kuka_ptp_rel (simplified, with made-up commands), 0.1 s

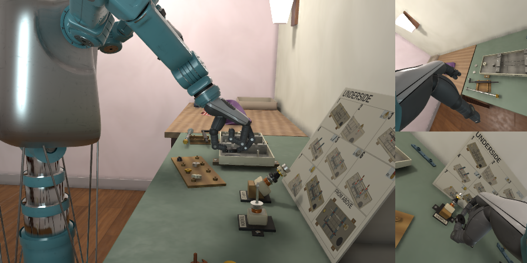R joints 67 124 -102 125 32 -39 89, 222 -600 118, -1 0 -100, 63 -78 0, 12, tips 18 28 107, 17 64 108, 6 45 63. L joints 92 -8 -63 90 44 -115 77, 464 -91 347, 0 0 -100, -100 0 0, 96, tips 15 12 123, 21 -106 124, 4 -106 125. Torso joints 324. Base. Camera -416 -1132 332, 69 70 -19, 72 -70 2

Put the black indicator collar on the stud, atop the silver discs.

R: PTP_REL {A1 -3.15, A2 0.24, A3 0.15, A4 -4.68, A5 2.53, A6 6.90, A7 -3.49}
R: GRIP(0.0)
